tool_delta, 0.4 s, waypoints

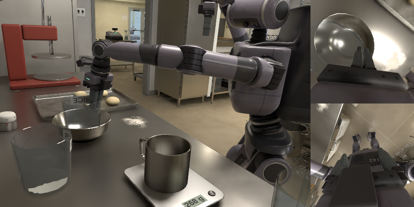R 230 17 1114, 0 100 0, 22 0 97, 94. L -209 286 841, -20 98 9, 59 4 81, 9. Camera 1281, 2 31 95, 100 -5 0

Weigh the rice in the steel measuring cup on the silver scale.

R500500500 L499500503500500500535
